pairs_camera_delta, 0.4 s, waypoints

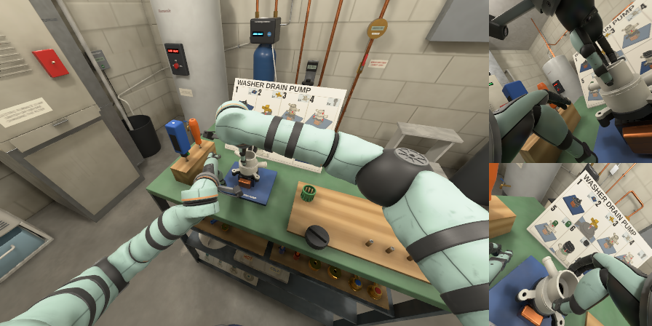R 12 -20 542, 2 73 68, 45 -62 65, 44, tips 13 10 105, 20 67 106, 5 68 106. L -79 25 558, 18 20 96, 28 93 -24, 81, tips 13 10 103, 20 -89 104, 6 -90 105. Base. Head 10 32. Camera 479, -3 -73 -68

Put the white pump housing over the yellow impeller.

R: position x=+0 y=+1 z=+0 rotation rx=+0.0 ry=+0.0 rz=+0.0 grip=+11 thumb thumb_x=+0 thumb_y=-5 thumb_z=+0 index index_x=+0 index_y=+6 index_z=+0 middle middle_x=+0 middle_y=+5 middle_z=+0 | L: position x=+0 y=+0 z=+0 index index_x=+0 index_y=+0 index_z=+0 middle middle_x=+0 middle_y=+0 middle_z=+0 | base forward=+0 left=+0 turn_left=+0.0
